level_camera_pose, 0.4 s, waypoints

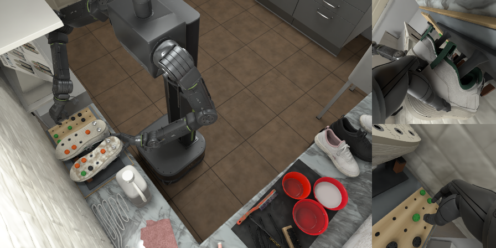R -618 1155 667, 1 100 0, -65 1 -76, 18, tips 13 18 105, 13 60 106, 5 37 62, -9 34 56, -18 33 50. L -347 1145 512, -76 -6 -65, 65 -1 -76, 68, tips 13 7 104, 18 -71 106, 3 -76 106, -10 -77 103, -22 -75 91. Base. Camera 1271, 0 87 49, 100 0 0
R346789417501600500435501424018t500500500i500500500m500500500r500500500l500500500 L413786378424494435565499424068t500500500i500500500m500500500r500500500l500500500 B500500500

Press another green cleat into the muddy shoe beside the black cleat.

R344801420500600500434500425018t500499500m500500499 L413786378424494435565499424053t497469502i500518497m500513499r500505500l500503501
